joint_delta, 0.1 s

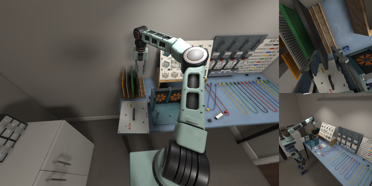R joints 26 67 79 66 -67 88 45, 657 69 238, 5 -1 -100, -13 -99 0, 35. Torso joints 434. Base. Head -5 49. Camera -2 129 728, 66 -5 -75, -8 -100 0

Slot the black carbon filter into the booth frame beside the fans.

R415538480367480514391500 B500500500 E501499
